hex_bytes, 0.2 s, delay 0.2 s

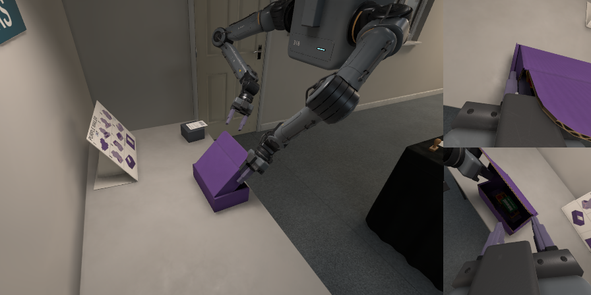R 67 513 974, -38 63 -68, -89 -44 9, 55. L 83 631 729, -64 70 -31, -47 -4 88, 6. Base. Camera 760, 1 55 84, 100 -2 0

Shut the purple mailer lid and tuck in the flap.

8DB80F92084590F59F69C800800800800800800FFF800800800
